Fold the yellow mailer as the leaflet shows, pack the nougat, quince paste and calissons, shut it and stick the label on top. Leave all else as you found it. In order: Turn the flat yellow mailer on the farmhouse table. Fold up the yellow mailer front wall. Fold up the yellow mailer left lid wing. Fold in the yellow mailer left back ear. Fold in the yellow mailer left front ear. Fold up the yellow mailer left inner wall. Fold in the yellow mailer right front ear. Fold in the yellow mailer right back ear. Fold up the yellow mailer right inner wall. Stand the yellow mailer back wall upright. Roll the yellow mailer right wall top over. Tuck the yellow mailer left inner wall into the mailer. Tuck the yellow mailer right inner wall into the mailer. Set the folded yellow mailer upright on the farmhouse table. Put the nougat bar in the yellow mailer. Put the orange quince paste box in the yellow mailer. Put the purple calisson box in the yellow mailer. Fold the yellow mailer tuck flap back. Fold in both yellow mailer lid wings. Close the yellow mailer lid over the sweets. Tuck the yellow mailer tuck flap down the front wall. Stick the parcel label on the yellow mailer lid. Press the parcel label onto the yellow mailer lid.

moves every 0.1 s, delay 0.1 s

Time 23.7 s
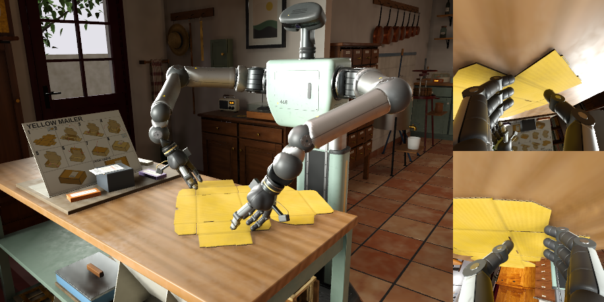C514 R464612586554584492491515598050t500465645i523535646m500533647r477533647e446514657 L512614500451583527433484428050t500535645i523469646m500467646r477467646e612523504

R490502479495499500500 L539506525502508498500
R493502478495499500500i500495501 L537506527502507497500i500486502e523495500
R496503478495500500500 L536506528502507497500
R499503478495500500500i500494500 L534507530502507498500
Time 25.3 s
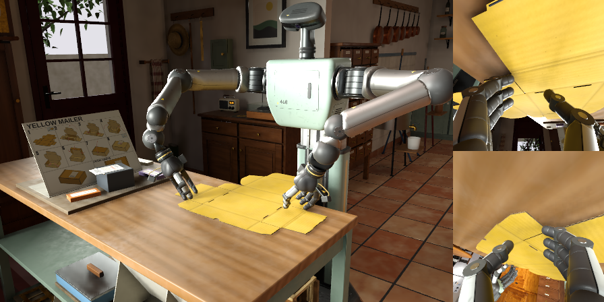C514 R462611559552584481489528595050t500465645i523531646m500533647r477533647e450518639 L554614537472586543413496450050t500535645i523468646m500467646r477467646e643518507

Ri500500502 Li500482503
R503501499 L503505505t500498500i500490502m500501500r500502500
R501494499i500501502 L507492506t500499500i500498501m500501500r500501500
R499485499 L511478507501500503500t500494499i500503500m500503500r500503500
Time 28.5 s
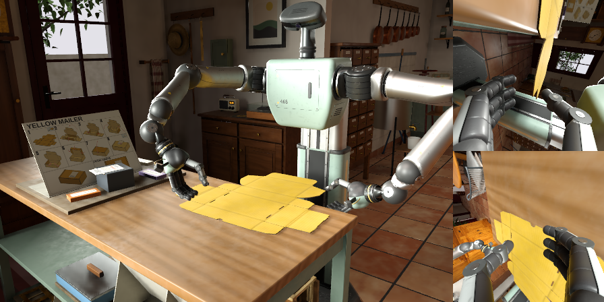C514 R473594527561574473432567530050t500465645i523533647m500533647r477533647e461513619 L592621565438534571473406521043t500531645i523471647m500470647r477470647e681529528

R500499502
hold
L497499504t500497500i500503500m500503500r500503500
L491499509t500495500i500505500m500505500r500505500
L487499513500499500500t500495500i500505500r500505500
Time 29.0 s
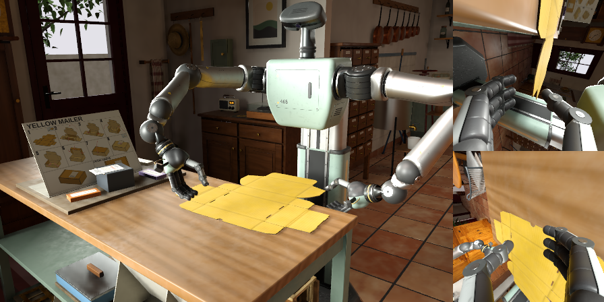C514 R473594527561574473432567530050t500465645i523533647m500533647r477533647e461513619 L592620565438534571473406521043t500531645i523471647m500470647r477471647e681529528

L486500514t500495500i500505500m500505500r500505500
L487500514500499500500t500495500i500505500m500505500r500505500e495507497
L487500513t500495500i500505500m500505500r500505500e495507496
L487500514500499500500t500495500i500505500m500505500r500505500
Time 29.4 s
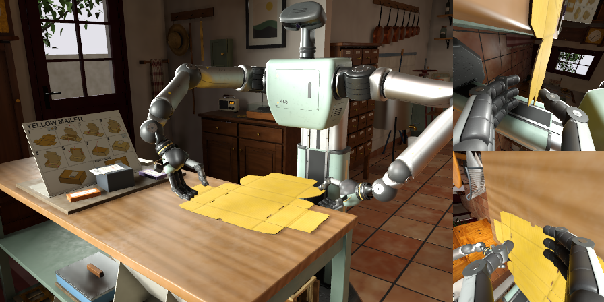C514 R473594527561574473432567530050t500465645i523533647m500533647r477533647e461513619 L586621571437533570473406521031t500525645i523477647m500476647r477477647e679531526

L485499513t500495500i500505500m500505500r500505500
L489499511500499500500t500495500i500505500m500505500r500505500
L495499506t500495500i500505500m500505500r500505500
Lt500495500i500505500m500505500r500505500
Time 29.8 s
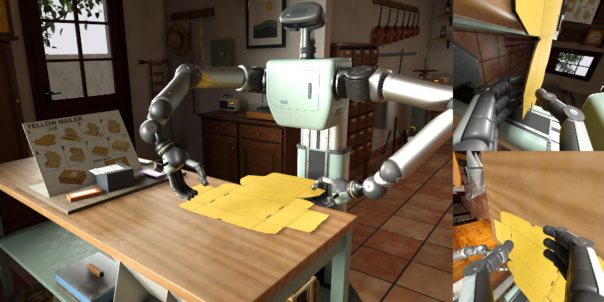C514 R473594527561574473432567530050t500465645i523533647m500533647r477533647e461513619 L581621576437533570473406520020t500520645i523483647m500482647r477482647e676534524

L500499501t500495500i500505500m500505500r500505500
Lt500495500i500505500m500505500r500505500
L500498501t500495500i500505500m500505500r500505500
Lt500495500i500505500m500505500r500505500
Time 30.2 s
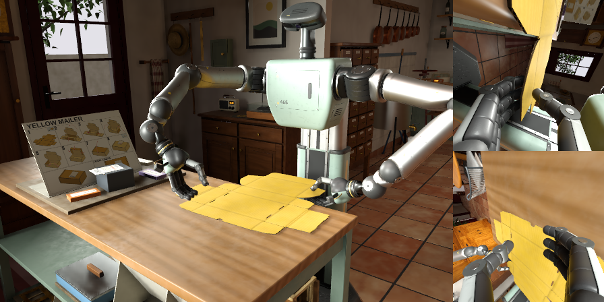C514 R473594527561574473432567530050t500465645i523533647m500533647r477533647e461513619 L580620576436533570473406520009t500515645i523488647m500488647r477488647e676534524

Lt500495500i500505500m500505500r500501500
Lt500495500i500505500m500505500
Lt500497499i500502499m500502499r500503499
Lt500489494i500506497m500506497r500508497
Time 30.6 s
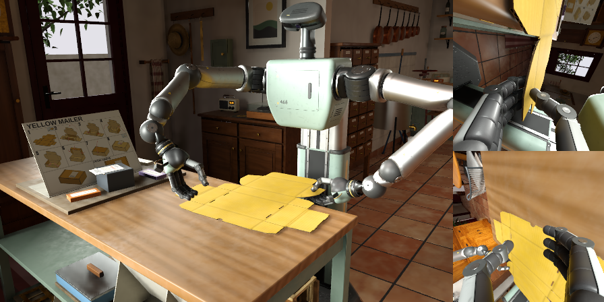C514 R473594527561574473432567530050t500465645i523533647m500533647r477533647e461513619 L580620576436533570473406520001t500510645i523493647m500492647r477490647e676533524

L499499503t500481489i500510494m500511494r500513495
L499499504t500478487i500512494m500513494r500513494
L500499504i500512494
L500499504
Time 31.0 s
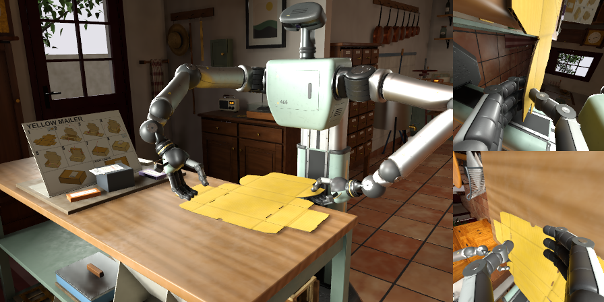C514 R473594527561574473432567530050t500465645i523533647m500533647r477533647e461513619 L580620577436533570473406520000t500508644i523494646m500493646r477492646e676534524

hold
hold
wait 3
L501499503
hold
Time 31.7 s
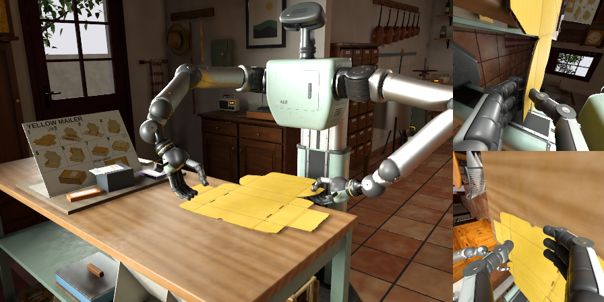C514 R473594527561574473432567530050t500465645i523533647m500533647r477533647e461513619 L580620577436533570473406520000t500508644i523494646m500493646r477492646e676534524

hold
hold
R504515490500496500500 L500503501
R507531480500493500500 L500506501
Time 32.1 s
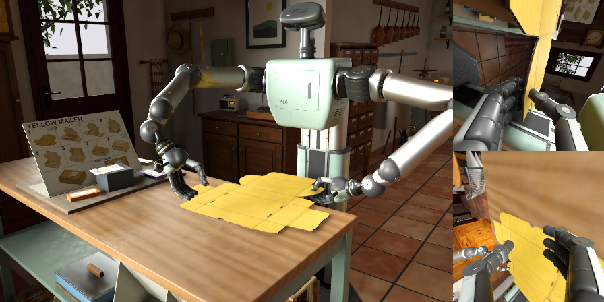C514 R473594527561574473432567530050t500465645i523533647m500533647r477533647e461513619 L580620578436533570473406520000t500508644i523494646m500493646r477492646e676534524

R508535483500494500500 L500507500
R504529493 L500507500
R501516501 L500507502i500510496r500515494
L499507502
